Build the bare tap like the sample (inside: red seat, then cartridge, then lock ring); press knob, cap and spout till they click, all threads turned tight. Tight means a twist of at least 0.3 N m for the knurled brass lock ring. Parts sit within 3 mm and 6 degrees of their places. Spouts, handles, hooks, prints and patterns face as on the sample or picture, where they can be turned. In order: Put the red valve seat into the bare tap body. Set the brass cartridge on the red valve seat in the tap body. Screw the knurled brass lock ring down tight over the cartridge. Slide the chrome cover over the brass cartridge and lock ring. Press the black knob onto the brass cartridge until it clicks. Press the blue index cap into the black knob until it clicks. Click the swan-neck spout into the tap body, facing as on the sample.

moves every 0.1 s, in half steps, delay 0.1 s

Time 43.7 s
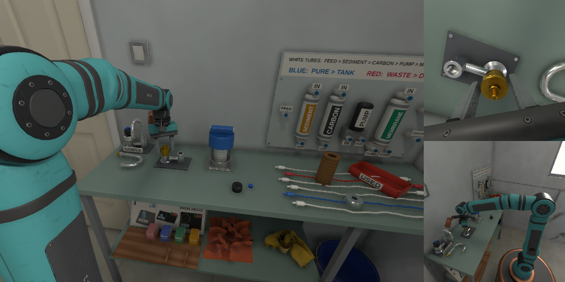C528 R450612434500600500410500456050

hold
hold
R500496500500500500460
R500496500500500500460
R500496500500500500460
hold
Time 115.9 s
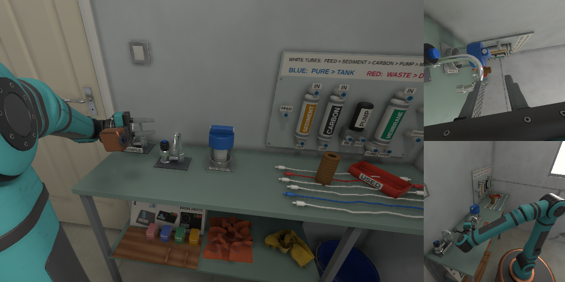C528 R447574418597502524500400506036

done
